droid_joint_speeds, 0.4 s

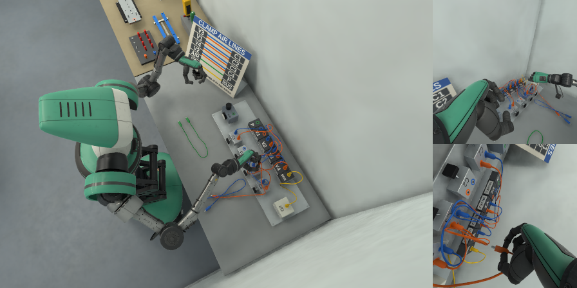R joints 69 41 -64 101 20 -44 -23, 678 -115 194, 85 -32 -41, 35 94 0, 1, tips 17 34 107, 20 56 108, 7 46 63, -10 43 56, -22 42 51. L joints 27 34 32 129 83 -99 35, 411 257 324, 8 -70 -71, -98 9 -20, 12, tips 17 -28 106, 17 -67 108, 7 -44 74, -10 -40 66, -21 -39 59. Torso joints 231. Base. Camera 434 -478 1425, 4 36 -93, 100 -9 0

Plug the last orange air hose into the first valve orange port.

[0.00, -0.01, 0.00, -0.01, 0.00, 0.00, 0.00, 1.00, 0.000, -0.003, 0.000, -0.002, 0.000, 0.003, 0.000, 0.000, 0.000, 0.000, 0.000, 0.000, 0.000, 0.000, 0.000, 0.00, 0.00, 0.00, -0.01, 0.00, 0.00, -0.01, 0.87, 0.000, 0.000, 0.000, 0.000, 0.000, 0.000, 0.000, 0.000, 0.000, 0.000, 0.000, 0.000, 0.000, 0.000, 0.000, 0.000, 0.002, 0.001, 0.021]
